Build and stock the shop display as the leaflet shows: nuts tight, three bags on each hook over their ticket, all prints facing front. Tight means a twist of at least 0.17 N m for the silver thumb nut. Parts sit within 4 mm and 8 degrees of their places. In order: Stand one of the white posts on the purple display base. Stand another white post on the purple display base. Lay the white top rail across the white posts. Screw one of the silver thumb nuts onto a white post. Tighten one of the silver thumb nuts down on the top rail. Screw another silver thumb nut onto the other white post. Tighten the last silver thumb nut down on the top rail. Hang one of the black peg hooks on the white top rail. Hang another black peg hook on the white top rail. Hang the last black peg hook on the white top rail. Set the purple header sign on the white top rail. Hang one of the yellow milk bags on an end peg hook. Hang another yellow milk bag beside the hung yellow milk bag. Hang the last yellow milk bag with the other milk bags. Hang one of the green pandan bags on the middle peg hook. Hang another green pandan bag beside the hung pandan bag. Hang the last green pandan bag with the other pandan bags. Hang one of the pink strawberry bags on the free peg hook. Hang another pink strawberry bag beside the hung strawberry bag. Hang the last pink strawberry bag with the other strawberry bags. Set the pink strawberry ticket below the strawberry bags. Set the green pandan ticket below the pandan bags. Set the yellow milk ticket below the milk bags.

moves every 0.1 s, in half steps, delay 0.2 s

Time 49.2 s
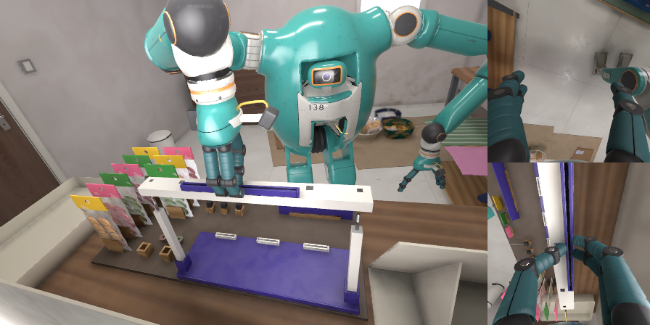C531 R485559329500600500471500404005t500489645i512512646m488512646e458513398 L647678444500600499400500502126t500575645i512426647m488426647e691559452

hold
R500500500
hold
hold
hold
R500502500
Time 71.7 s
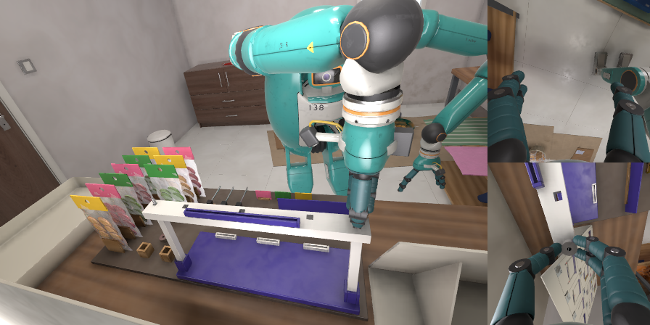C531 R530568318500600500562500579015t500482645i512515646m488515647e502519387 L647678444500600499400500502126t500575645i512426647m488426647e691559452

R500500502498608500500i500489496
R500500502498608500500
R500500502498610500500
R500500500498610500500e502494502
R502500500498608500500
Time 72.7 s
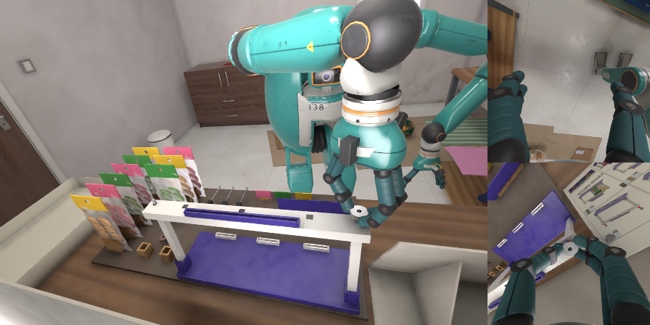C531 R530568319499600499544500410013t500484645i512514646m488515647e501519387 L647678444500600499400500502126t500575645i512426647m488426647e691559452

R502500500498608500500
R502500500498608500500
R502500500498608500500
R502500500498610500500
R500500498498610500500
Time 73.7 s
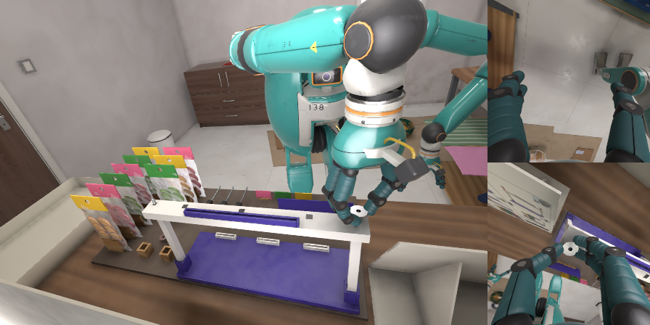C531 R531568318499600501400499499013t500485645i512515646m488515647e504519387 L647678444500600499400500502126t500575645i512426647m488426647e691559452

R500500498498598500500
R498500500498578500500
R500498500500552500500
R500500500500524500500
hold
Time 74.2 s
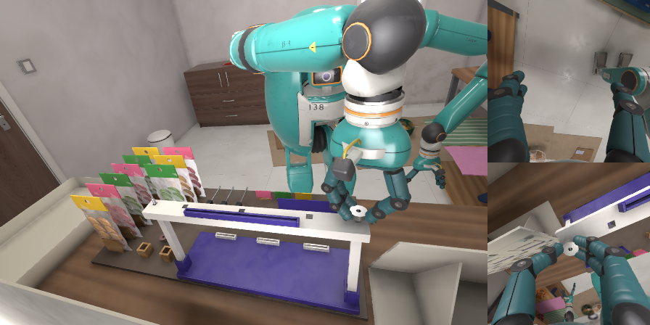C531 R531568318500600501429499571013t500485645i512515646m488515647e505519387 L647678444500600499400500502126t500575645i512426647m488426647e691559452

Rt500515494i500488495m500485494
hold
Rt500508497i500494498m500492497
Rt500501500i500500501m500501500
Rt500499500i500502500m500502500
Rt500498500i500503500m500503500
R500500500t500496500i500504500m500503500
Rt500494500i500506500m500507500
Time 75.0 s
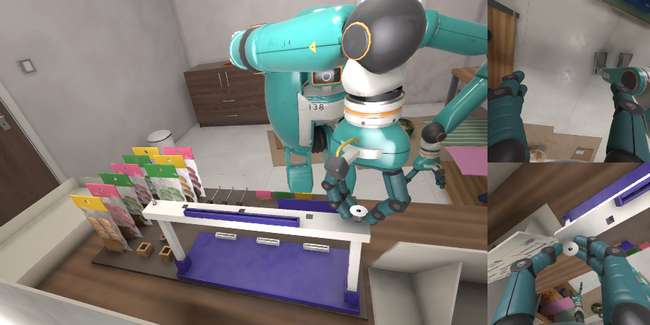C531 R531568318500600500431499572017t500483645i512517647m488517647e505519387 L647678444500600499400500502126t500575645i512426647m488426647e691559452

Rt500494500i500506500
Rt500496500i500504500m500504500
hold
hold
R500500500500486500500m500499500
R500500500500464500500
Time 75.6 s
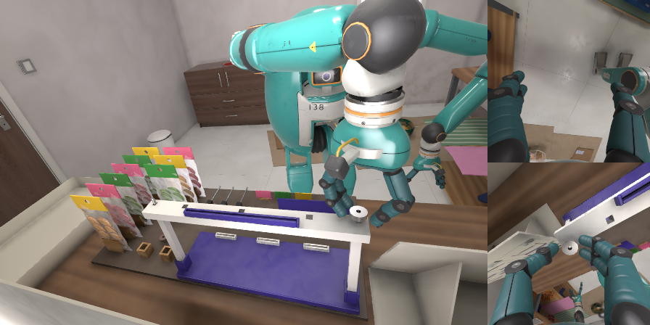C531 R531568318500600500431499572030t500476645i512523647m488524647e505519387 L647678444500600499400500502126t500575645i512426647m488426647e691559452

R500500500500436500500
R500500502502412500500
R500500502502398500500e494494500
R502500502502392498500
R500498502502390498500
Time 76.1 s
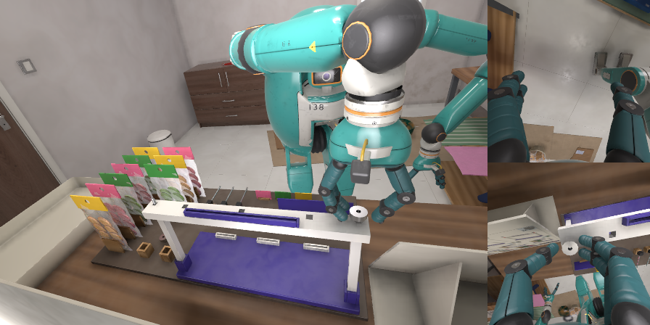C531 R531568318499600500404499526030t500476645i512523647m488523647e504519387 L647678444500600499400500502126t500575645i512426647m488426647e691559452

R500498502502392500500
R498500500500392500500
R500502502502392498500
R498500502502392500500
R498500500502392500500
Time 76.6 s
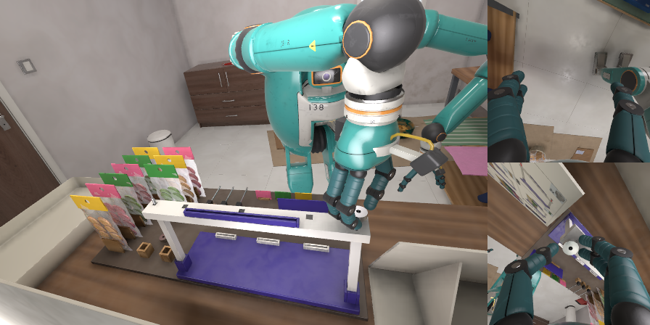C531 R531568319500600500427500432030t500476645i512523647m488523647e502519387 L647678444500600499400500502126t500575645i512426647m488426647e691559452

R498500500502392500500e496494500
R498500502502392500500
R498498500502392498500
R498498500502392498500
R500502500500392500500
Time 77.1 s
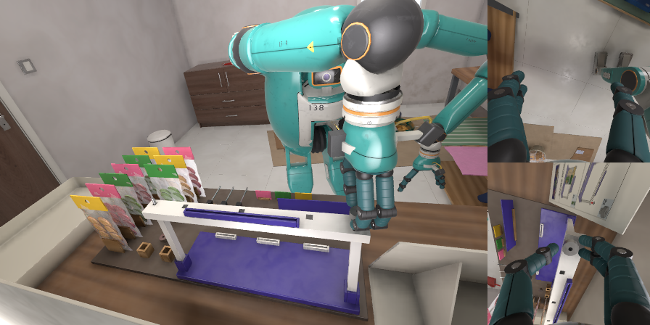C531 R530568319499600500508501400030t500476645i512523647m488523647e501518387 L647678445500600500400500502126t500575645i512426647m488426647e691560452

R500502500500390500500
R498500498502392500500
R498498498502392500500e512496503
R500500498502392500500
R500500500502392500500
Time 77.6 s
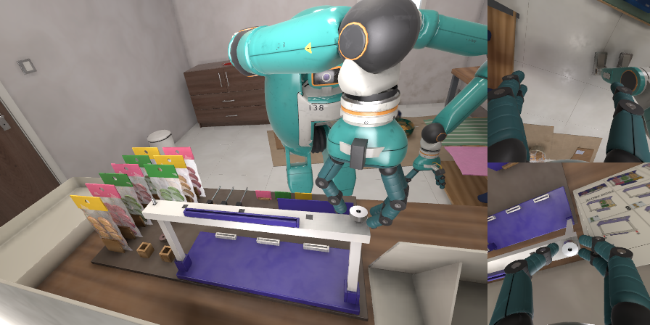C531 R530568319500600500593500463030t500476645i512523647m488523647e502519387 L647678444500600499400500502126t500575645i512426647m488426647e691559452

R500504500502392500500
R500498498502390498500
R500498498502390500500
R502500498500392500500
R502500500500392500500
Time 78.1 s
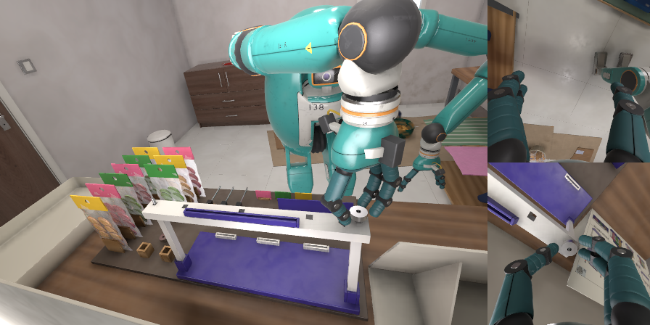C531 R530568318500600501580500559030t500476645i512523647m488523647e504519387 L647678444500600499400500502126t500575645i512426647m488426647e691559452

R500500500502392500500e502494500
R500498500502402500500t500505500i500495500m500494500
R502498498502422500500
Rt500505500i500495500m500494500
R502500500500514500500t500505500i500494500m500494500
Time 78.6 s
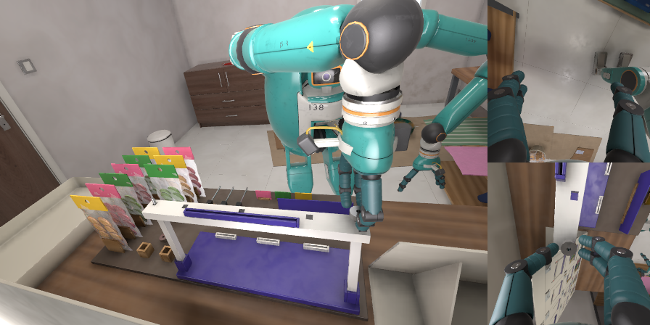C531 R530568318499600500499500600026t500478645i512521647m488521647e504519387 L647678444500600499400500502126t500575645i512426647m488426647e691559452

R500500500498560500500t500505500i500495500m500494500
R498502502498590500500t500505500i500495500m500494500
R498502502498604500500t500503499i500497499m500496499
R498502500498608500500t500510496i500493497m500492496
R498502500500608500500t500517492i500489495m500488494e498496500
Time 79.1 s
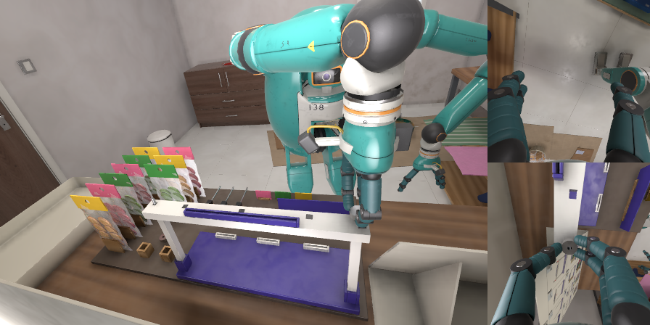C531 R530568318500600500536500593016t500482646i512516647m488514648e503519387 L647678444500600499400500502126t500575645i512426647m488426647e691559452

R498500502500608500500t500518492i500488495m500487494
R498500502498608500500t500518492i500487495m500487495
R500500502498610500500
R500500502498610500500
R502500502500608500500
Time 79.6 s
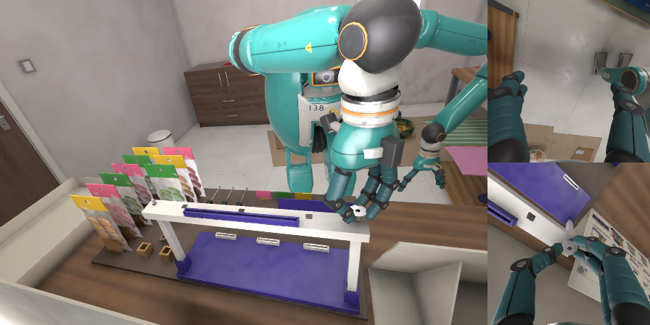C531 R530568318500600500596500529013t500484645i512515646m488513647e501519387 L647678444500600499400500502126t500575645i512426647m488426647e691560452

R500500502500608500500e506494502
R500500502500608502500t500515494i500489496m500489496
R500500500498608502500t500516493i500488496m500487495
R502502500498610500500t500517492i500487495
R502500500498610500500
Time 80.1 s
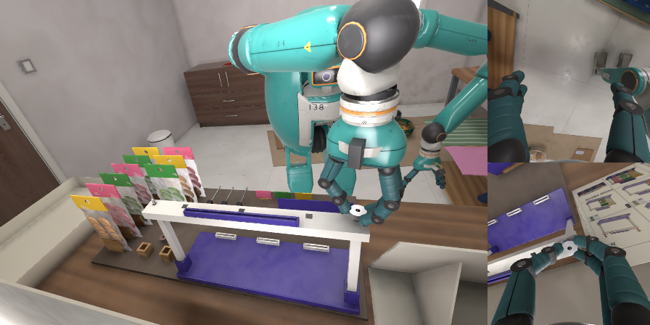C531 R530568319500600500575501434013t500484645i512515646m488514647e502518387 L647678444500600499400500502126t500575645i512426647m488426647e691559452

R502500500500608500500
R504500500500608500500
R502500500498608502500e498494500
R502500500498608502500
R500500500498610500500
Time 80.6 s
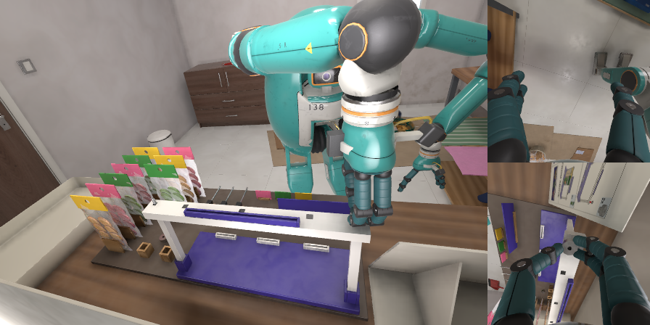C531 R531568319500600500474500403013t500484645i512515646m488514647e502519387 L647678444500600499400500502126t500575645i512426647m488426647e691559452

R502500500498610500500
R500500500500608500500
R500500498500608500500
R500500498498608500500
R500498500498610500500e502492500
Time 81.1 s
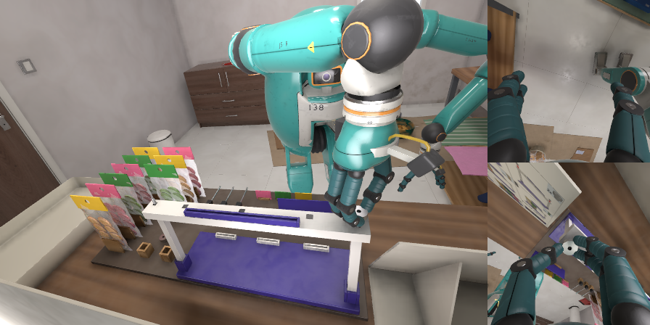C531 R531568319500600501405500470013t500484645i512515646m488514647e503519387 L647678444500600499400500502126t500575645i512426647m488426647e691559452

R500500500498610500500
R500500498498598502500
R500500500500578500500
R500498500500552500500
hold
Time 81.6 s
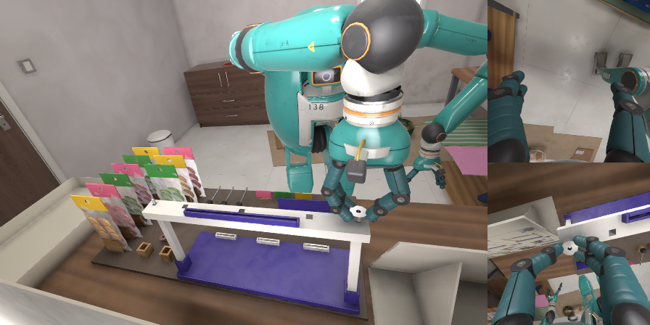C531 R531568318499600500420499561013t500484645i512515646m488514647e504518387 L647678444500600499400500502126t500575645i512426647m488426647e691559452

hold
R500500500500500500500
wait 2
Rt500509497i500493498m500493498
Rt500501500i500499500m500499500
Rt500498500i500501500m500501500
Rt500497500i500503500m500503500
Rt500497499i500504499m500504499
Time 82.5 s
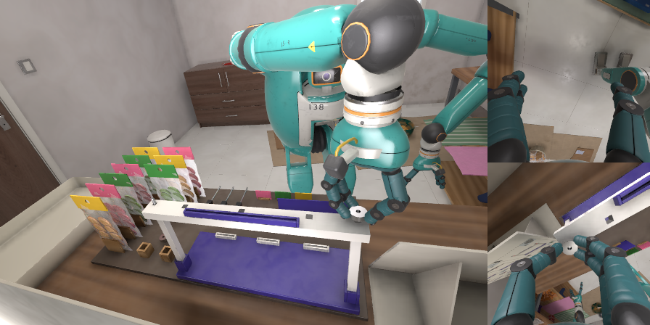C531 R531568318500600500431499573016t500482646i512516647m488515647e504518387 L647678444500600499400500502126t500575645i512426647m488426647e691559452

Rt500494500i500507500m500509500
Rm500507500
Rt500497500m500505500
Rt500499500
hold
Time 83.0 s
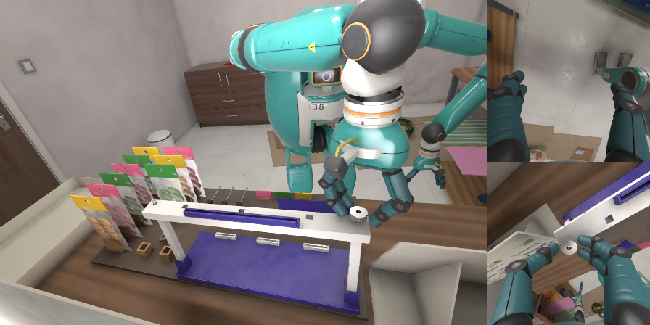C531 R531568318500600501431499573029t500476645i512523647m488523647e504518387 L647678444500600499400500502126t500575645i512426647m488426647e691559452

R500500500500488500500
R500500500500464500500
R500500500500436500500
R502500502502410498500
R502500502502396498500
R500500502502392500500e494496500
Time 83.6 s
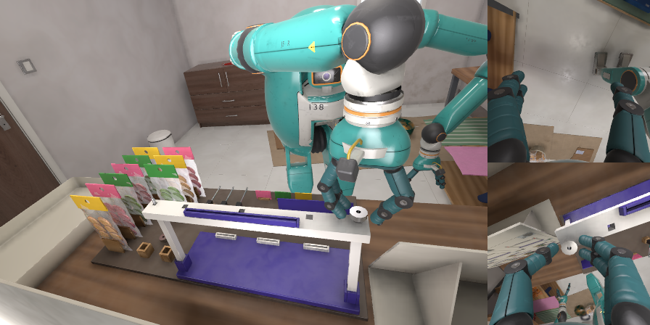C531 R531568318500600500411500545030t500476645i512523647m488523647e504519387 L647678444500600499400500502126t500575645i512426647m488426647e691559452

R500498500502392500500
R500498500502392500500
R500498502500392498500
R498500502502392498500
R498502500502392500500
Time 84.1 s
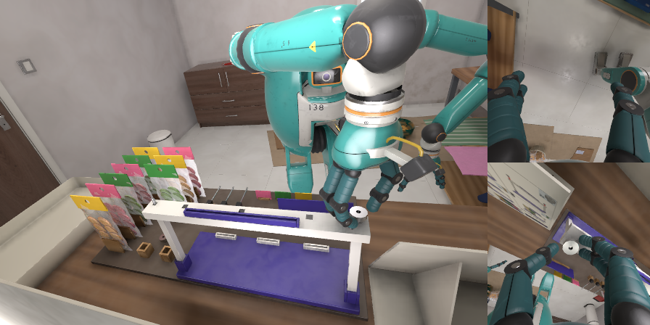C531 R531568319499600501414500449030t500476645i512523647m488523647e502519387 L647678444500600499400500502126t500575645i512426647m488426647e691559452

R500502500502390500500
R498500502502390498500e494494500
R498500502502392498500
R498498500500392500500
R500502500502392500500
